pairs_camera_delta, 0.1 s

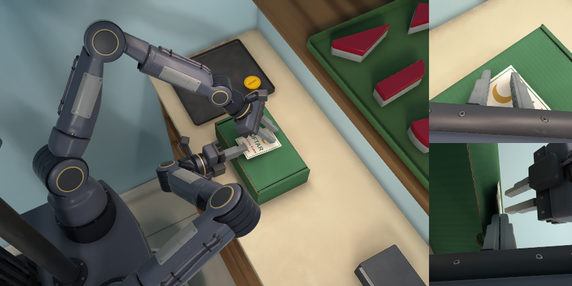R 81 17 1274, 90 -33 30, 6 -57 -82, 0. L 165 -26 1282, 69 51 51, -25 83 -49, 28. Base. Camera 1194, -6 -52 -85

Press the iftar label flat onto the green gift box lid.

R: position x=+1 y=+0 z=+0 grip=+1 | L: position x=+0 y=+0 z=+0 | base forward=+0 left=+0 turn_left=+0.0
